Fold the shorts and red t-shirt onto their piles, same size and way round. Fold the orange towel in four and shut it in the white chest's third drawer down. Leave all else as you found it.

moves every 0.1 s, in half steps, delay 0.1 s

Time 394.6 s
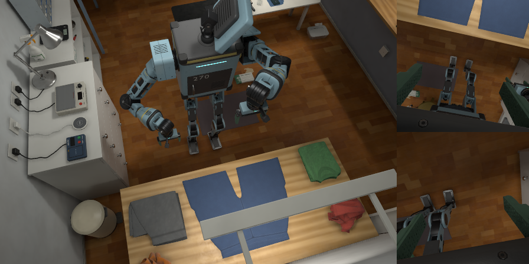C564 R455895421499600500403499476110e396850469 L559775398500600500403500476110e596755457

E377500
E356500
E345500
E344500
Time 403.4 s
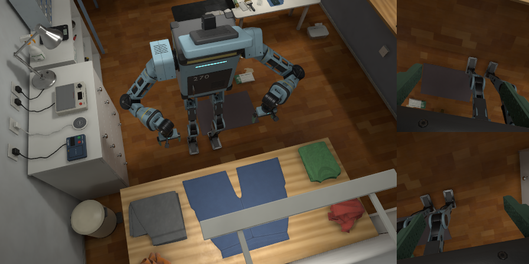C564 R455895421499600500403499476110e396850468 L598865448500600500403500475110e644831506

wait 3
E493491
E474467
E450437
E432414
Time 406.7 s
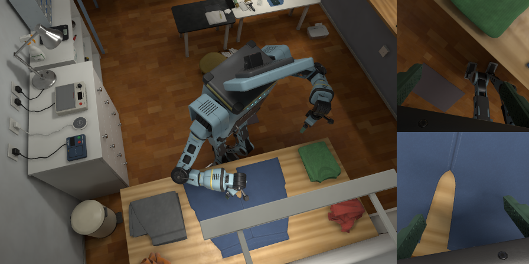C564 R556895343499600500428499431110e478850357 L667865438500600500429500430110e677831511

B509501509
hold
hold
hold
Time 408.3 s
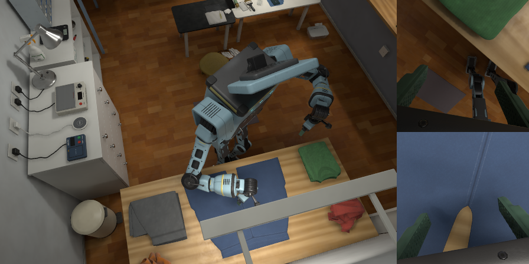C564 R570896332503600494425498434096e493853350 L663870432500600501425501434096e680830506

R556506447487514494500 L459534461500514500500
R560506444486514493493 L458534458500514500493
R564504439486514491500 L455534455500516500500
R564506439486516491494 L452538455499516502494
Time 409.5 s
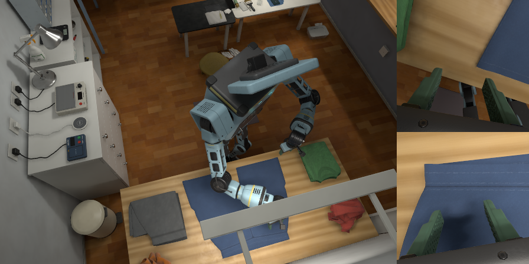C564 R610900295512592463407497464058e532854347 L634893404500600501407500463058e668847474

R549506452488512492500 L463530465500514500500
R547504456490510493497 L467524467498512499497
R540504461492510494500 L471522473498510499500
R532502471494508495500 L477520478500508500500
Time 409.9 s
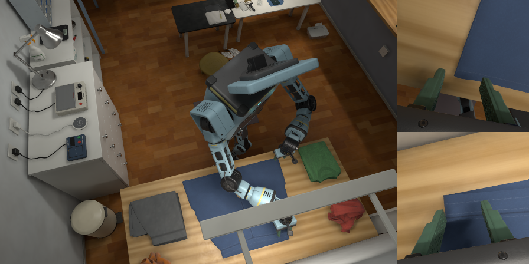C564 R620901284513588454404499472050e545849347 L626899396500600500404500472050e662849466

R518502484495504497500 L486512487
R507500494
hold
hold
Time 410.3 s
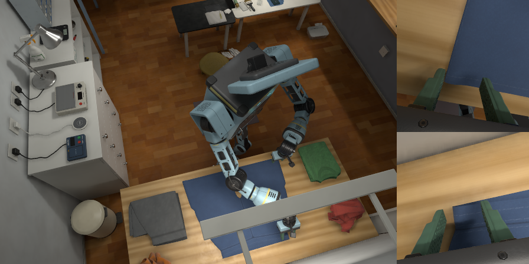C564 R624901281513587451403500475050e551846348 L624902394500600500403500475050e660850462

R496520500500500500497 L500522500500500500497
R491540500501502498495 L497544501e494508504
R489550504 L495556502500500500497
R490544502 L498548499498500499500
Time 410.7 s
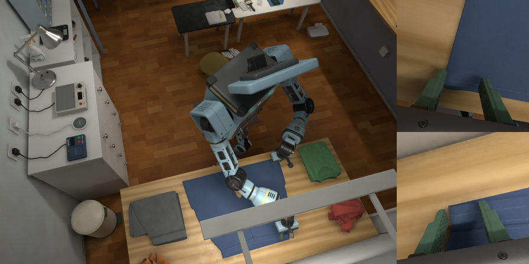C564 R622907281513587452403500475045e551847348 L623908394500600500403500475045e659851463

R495528502 L497530501
R497510501
L499510502
hold
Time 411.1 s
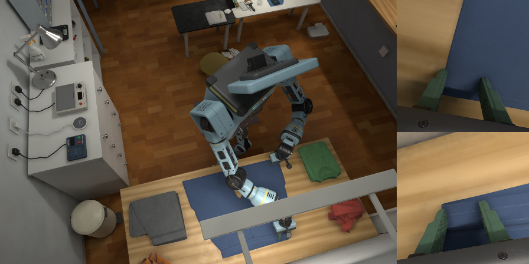C564 R621911282513586451403501475045e551848350 L623912394500600499403499475044e657853463

hold
hold
R501502498 L499508502
L499506502
R499504497 L499504502
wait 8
R499506497
hold
R499504497
hold
hold
R499504497500500500495 L502504501500500500495
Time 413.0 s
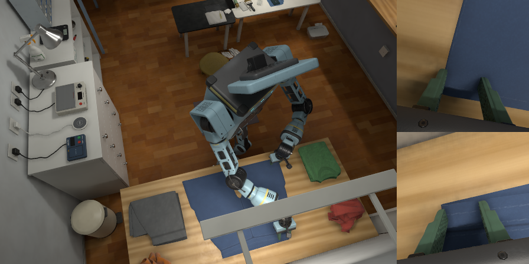C564 R621911282513586451403500475045e551848350 L623912394500600499403500475045e657853463

R499506497
hold
hold
R501504498500500500494 L502504501503500499495
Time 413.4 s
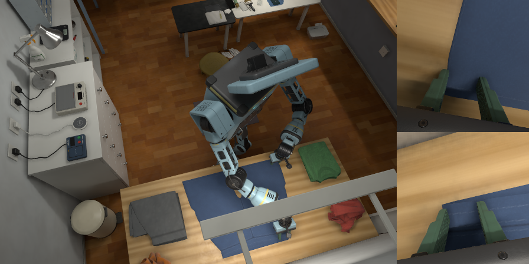C564 R621912282513586451403500475040e551848350 L623912394499600499403499475040e657853464

L502506501
R501506498
hold
R501506498503500499495 L502506501501500498495
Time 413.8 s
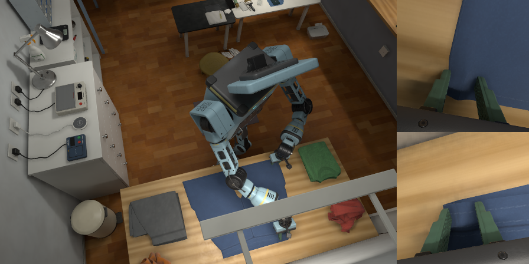C564 R621912281513586451403500475034e552848350 L623912394499600500403499475035e657853463

hold
R502506501500500500500
hold
R501506498500500500495 L501504503500500500494
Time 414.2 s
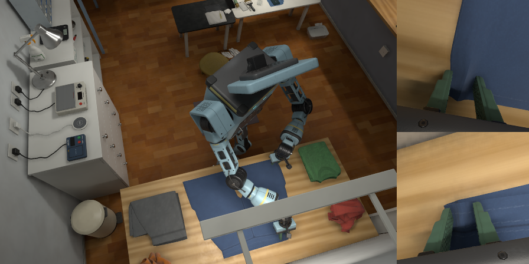C564 R621912281512586451403500476030e552848350 L623912394500600500403499475030e657853463

hold
L504506502
hold
R500506500500500500494 L504506502501500498495
hold
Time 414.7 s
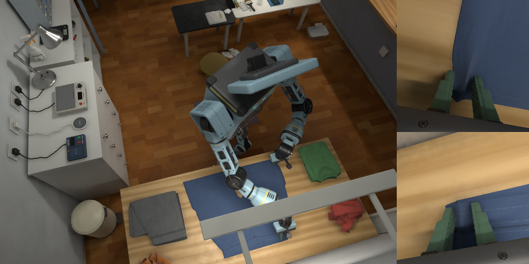C564 R621912281512586451403500476025e552848350 L623912394499600499403499475024e657853463

hold
hold
R501506498503500499495 L503504504503498499495
hold
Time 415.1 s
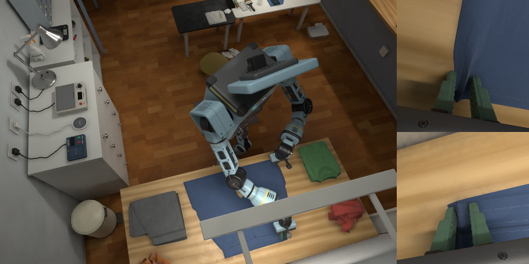C564 R621911281513586451403500475015e552848350 L623912394499600499403499475015e657853463

L502506501
hold
R500506500500500500493 L502506501501500498492
R500506500500500500493 L502506501501500498492
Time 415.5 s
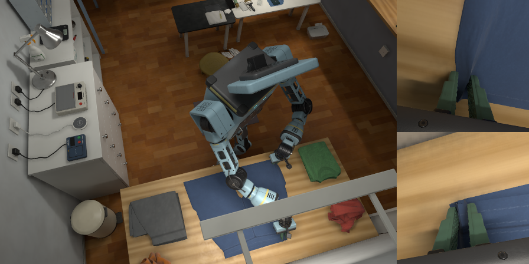C564 R621911281513587452403501475009e552848350 L623912394499600499403499474009e657853463

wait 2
R499508497
hold
R498506499
hold
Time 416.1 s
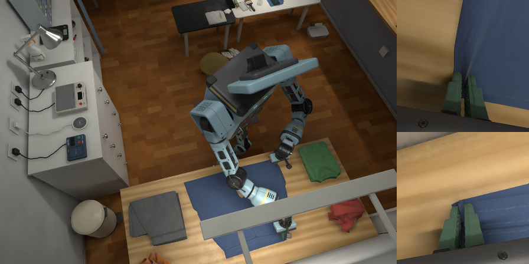C564 R622911282513586452403501475007e552848350 L623912394500600499403500475006e657853463

hold
hold
L504504502
R499508497
L504506502
R498506499
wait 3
R499508497
hold
R498506499
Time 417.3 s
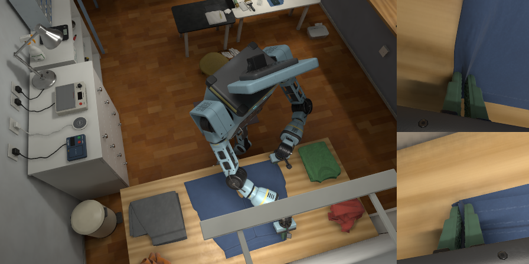C564 R622911281513587452403501475007e552848350 L623912394500600499403500475006e657853463

hold
hold
R498508499
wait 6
R498506499
hold
hold
R499508497
hold
R498506499
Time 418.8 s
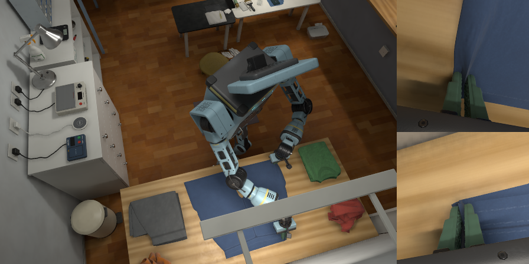C564 R622911281513586452403501475007e552848350 L623912394500600499403500475006e657853463

hold
hold
R498508499
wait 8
R498506499
hold
hold
R499508497
hold
